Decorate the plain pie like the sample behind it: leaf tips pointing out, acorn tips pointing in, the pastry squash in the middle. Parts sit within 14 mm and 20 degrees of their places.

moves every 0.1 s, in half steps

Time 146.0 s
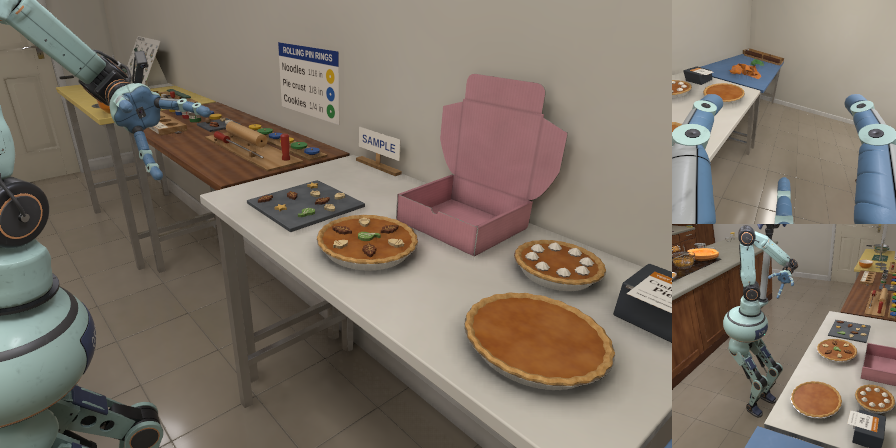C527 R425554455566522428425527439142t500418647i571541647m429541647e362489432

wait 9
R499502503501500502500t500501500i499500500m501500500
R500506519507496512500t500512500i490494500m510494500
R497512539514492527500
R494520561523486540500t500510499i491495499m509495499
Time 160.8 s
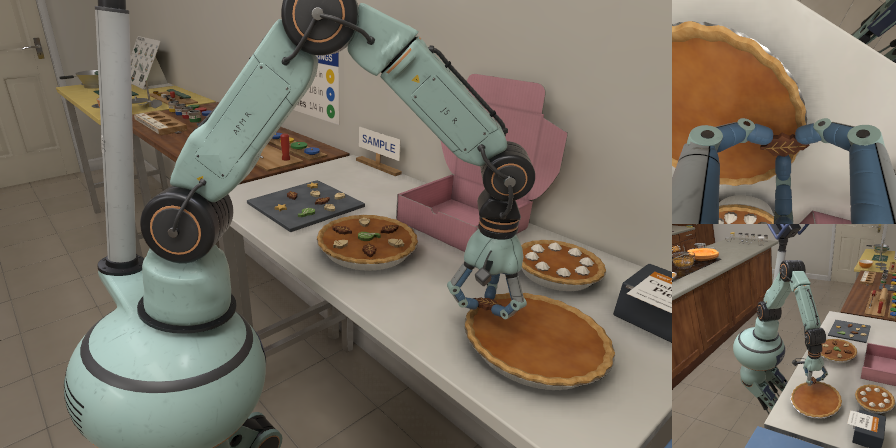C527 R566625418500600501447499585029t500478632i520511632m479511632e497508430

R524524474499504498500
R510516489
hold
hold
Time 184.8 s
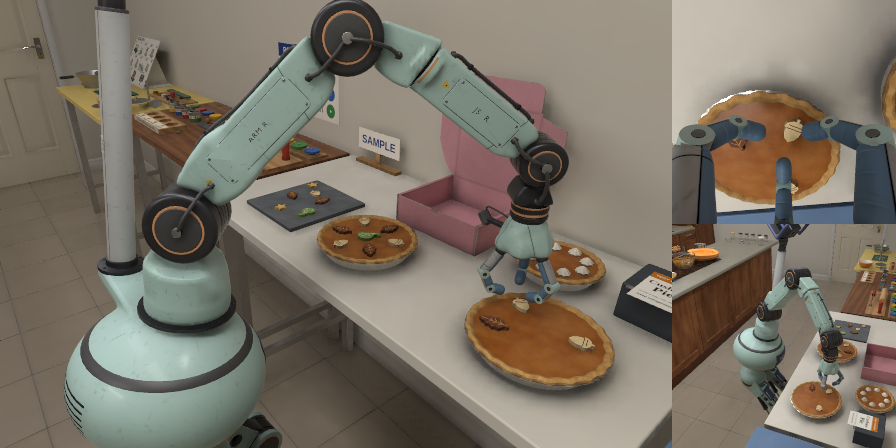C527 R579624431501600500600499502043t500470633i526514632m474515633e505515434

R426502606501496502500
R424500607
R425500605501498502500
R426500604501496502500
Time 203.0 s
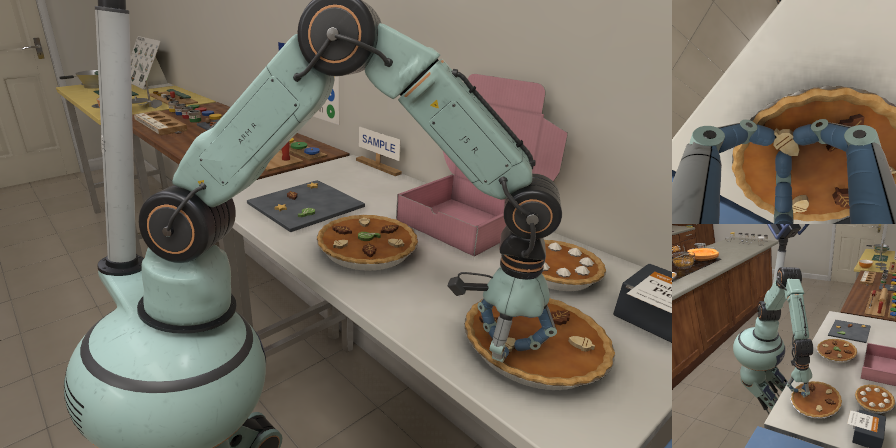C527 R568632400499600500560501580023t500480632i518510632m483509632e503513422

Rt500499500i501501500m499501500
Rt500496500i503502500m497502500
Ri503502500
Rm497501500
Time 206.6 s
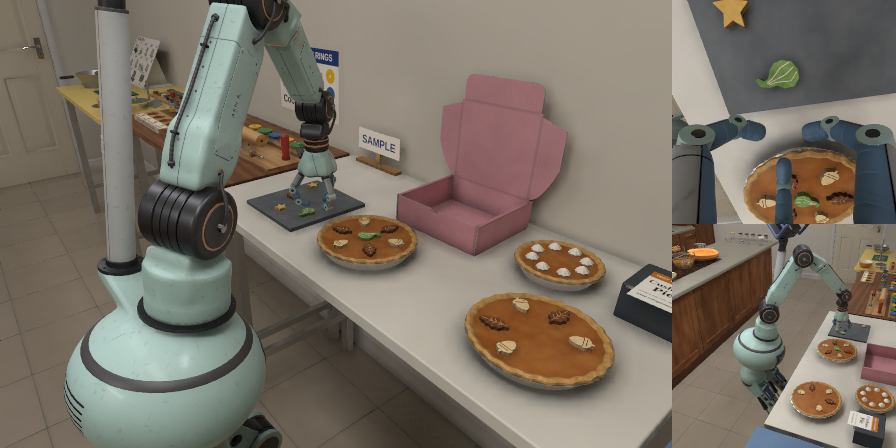C527 R487625529501600499600499497044t500470633i526515632m474515633e465501466

R452524584503514501500
R461534565503510501500
R477538539503506501500
R491534519501504502500
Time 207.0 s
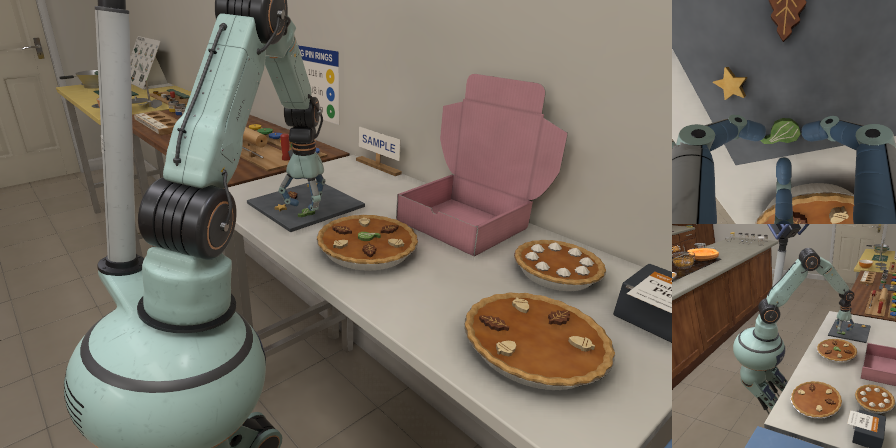C527 R480631541501600500600499491044t500470633i526515632m474515633e464507478

R499520505
hold
hold
hold
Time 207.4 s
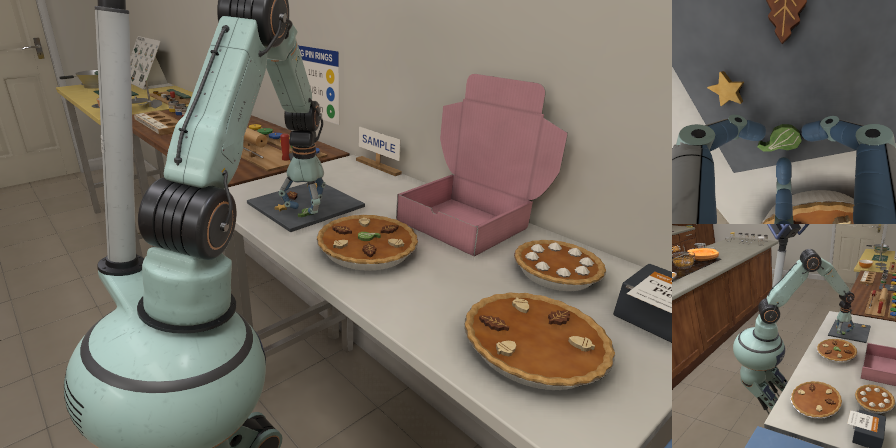C527 R480633541500600500599500490044t500470633i526515632m474515633e465509480

R502502496
R505506492
R505508492
R504512495
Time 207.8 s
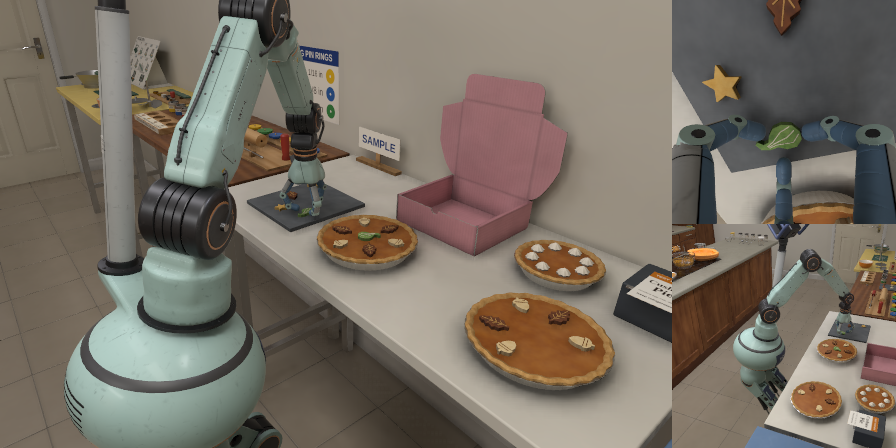C527 R481635540500600500599500490044t500470633i526515632m474515633e465509479

R502514499
R500516500t500507500i495497500m505497500
R500512500t500513500i490494500m510494500
R500508500i490494500
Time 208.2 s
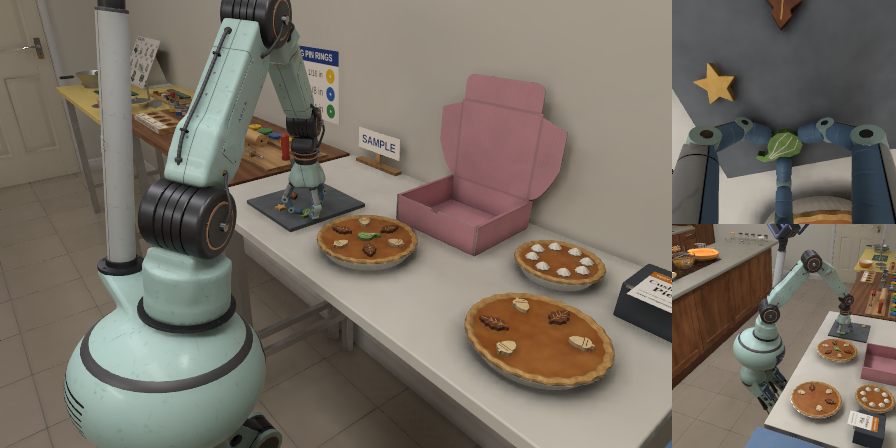C527 R481637540500600500599500490032t500478633i521512633m478512632e466510481

Rt500498500i499500500m501500500
Rt500499498i497499497m502499498
hold
R500508500t500502499i496498498m504498499
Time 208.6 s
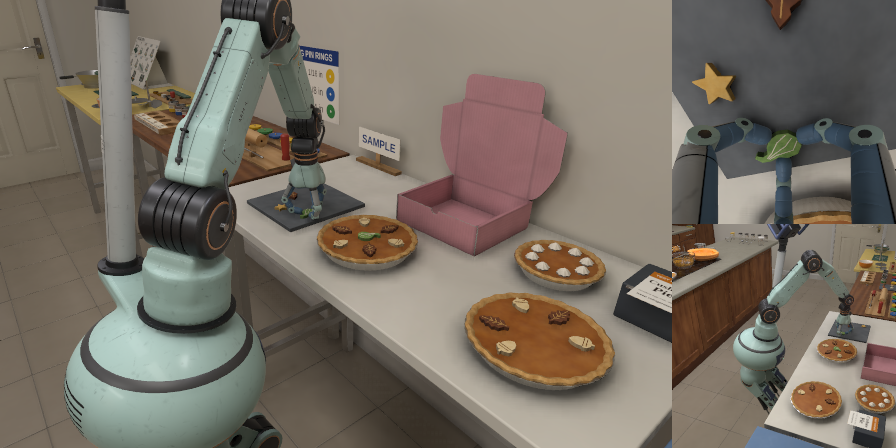C527 R481637540500600500599500490031t500477631i520512631m479512631e466510481

Rt500502500i497498499
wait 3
R498502501
R498498501
R500488500
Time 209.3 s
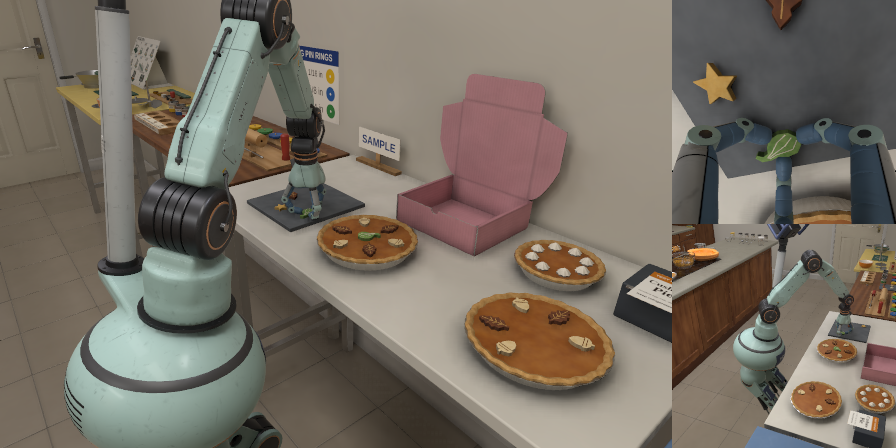C527 R481637540500600500599500490031t500477632i520511632m479512632e466510481

R500478500t500501500i498499499m502499499
R500482500i498499500m501499500
hold
Rt500501500
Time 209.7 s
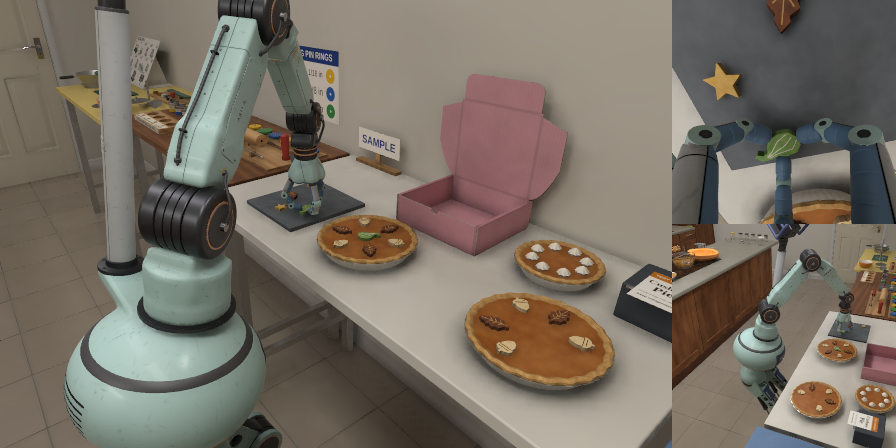C527 R481634540500600500599500490031t500477632i520511632m479511632e465508479

hold
R500496500500498500500
R504482495500494500500m502499499
R511466484499492498500i499499499
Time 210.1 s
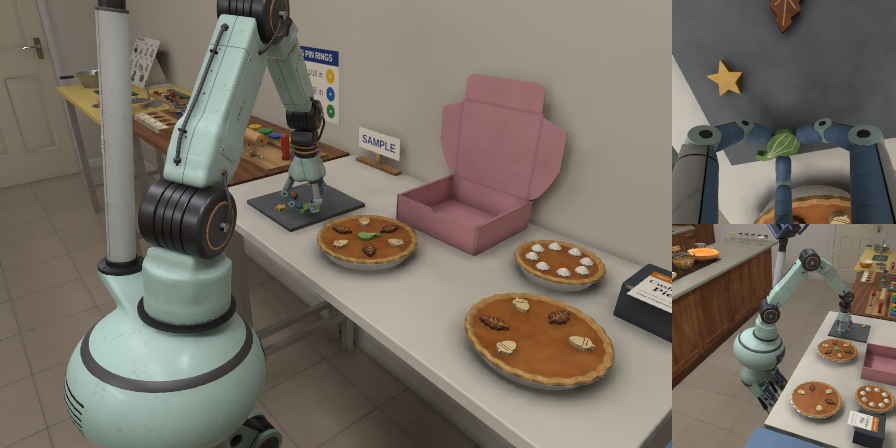C527 R481631539500600500600500493031t500477632i520511632m479511632e465508478

R529458459499484498500
R549460437500476500500
R565474417500468500500
R572488406499464498500i498498499
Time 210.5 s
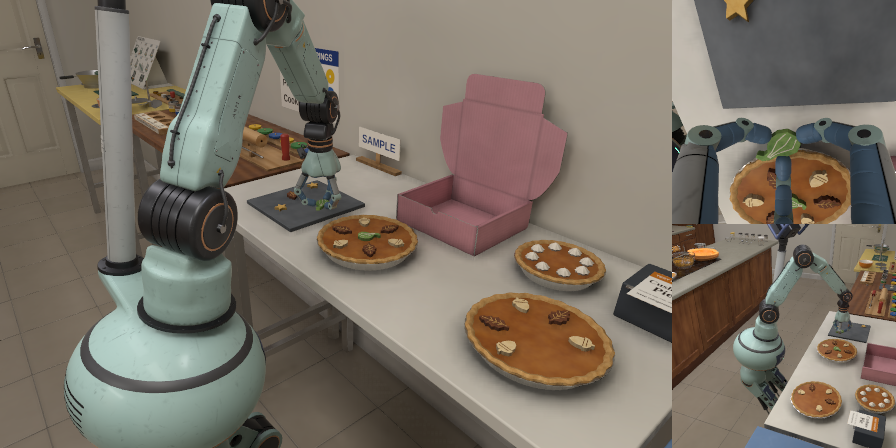C527 R493624524500600501599500512031t500477632i521511632m479511632e466501467

R575496402499458498500t500503499i496498498m504498498
R573500403497454499500
R573502403497452499500
R575502402496450498500i497498499
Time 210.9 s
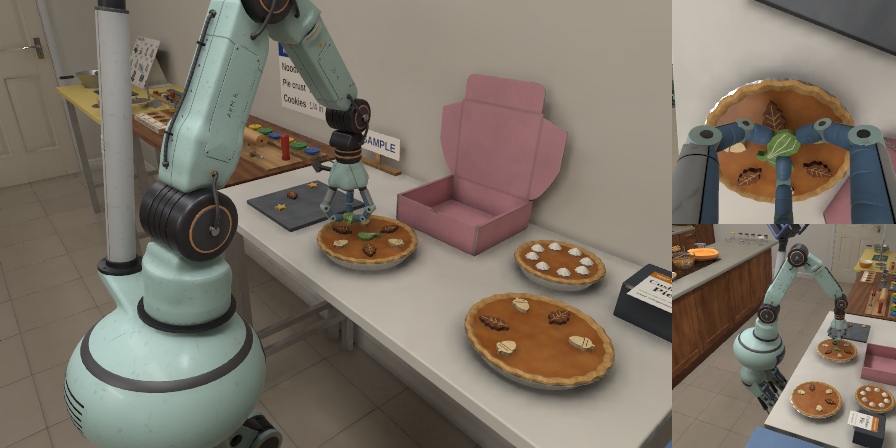C527 R509624504500600501589500545030t500477632i520511632m480511632e469498456

R575500402498446497500
R578500403498444497500
R577502401496444498500
R576502404497444499500
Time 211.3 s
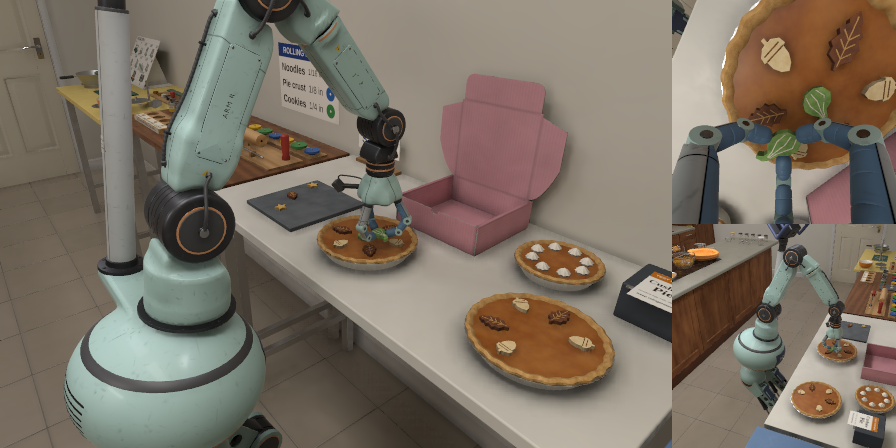C527 R525624483500600501564499577030t500477632i520511632m480511632e472497450

R576500404497442499500
R576500404496442498500
R576500404496442498500
R578500403497444499500
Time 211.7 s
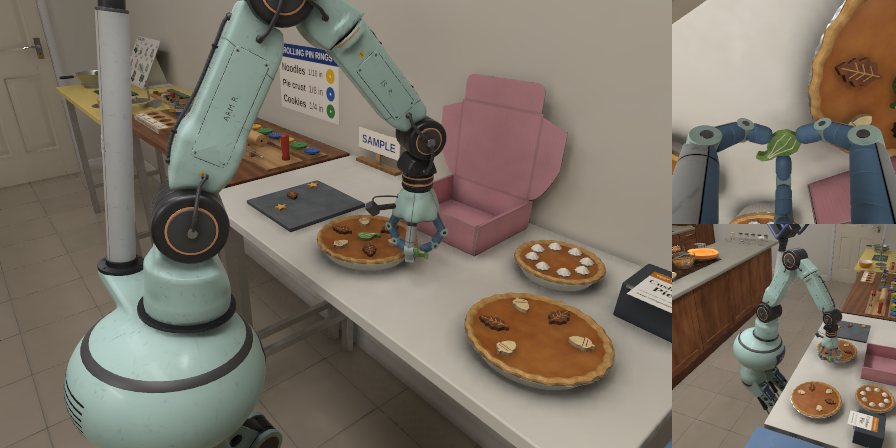C527 R542624462500600501526499597030t500477632i520511632m480511632e479499445

R579500402497444499500
R578502403496446498500
R575502402496448498500
R576500404497450499500
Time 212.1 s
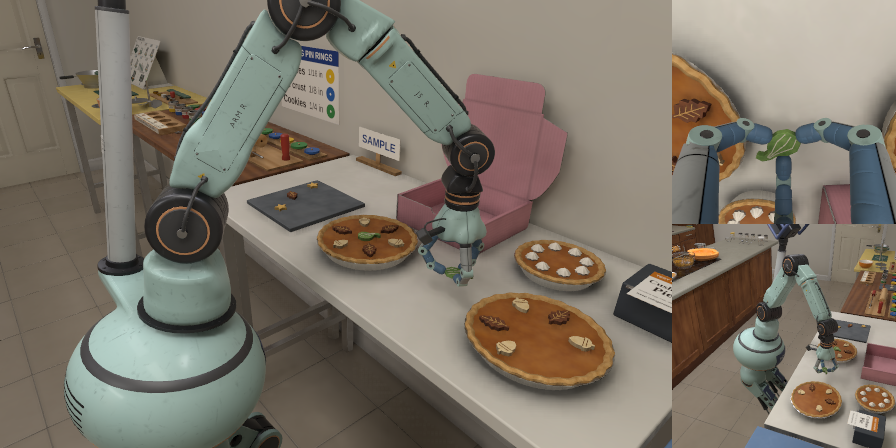C527 R556624443500600501491499600030t500477632i520511632m480511632e489503440

R579500402497454499500
R578500403497458499500
R574504405497460499500
R572510409499466498500
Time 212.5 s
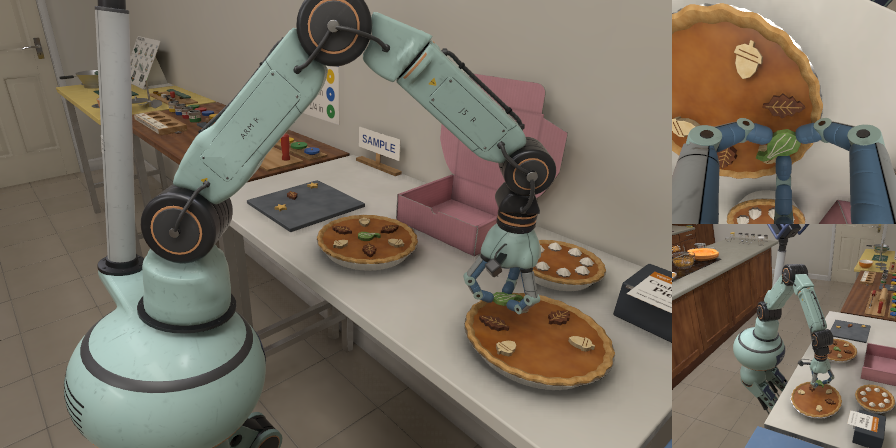C527 R574624420499600501457499590030t500477632i520511632m480511632e501511431

R560520425499474498500
R547528442499480498500
R527534468499488498500
R512532488t500502499m502498499
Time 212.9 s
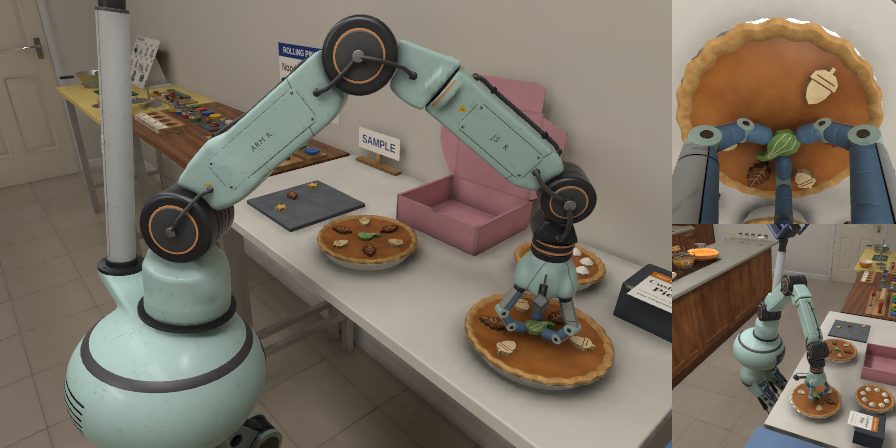C527 R583631409499600501446499584030t500477632i520511632m480511632e510519425

R502520499t500501500i499499500m501499500
Rt500499500i501501500m499501500
Rt500496500i503502500m497502500
Rt500495500i504502500m496502500
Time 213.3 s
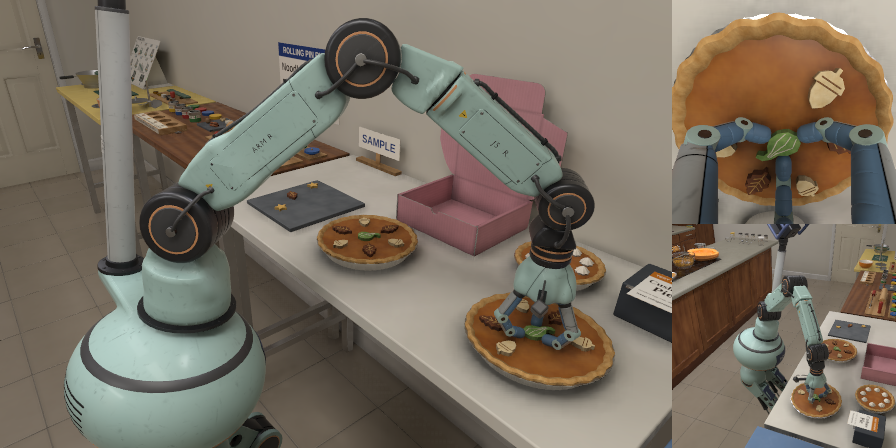C527 R583632409500600501446499584034t500475632i522512632m478512632e511520425

hold
Ri502501500
Ri501501500m499501500
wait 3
R498482504
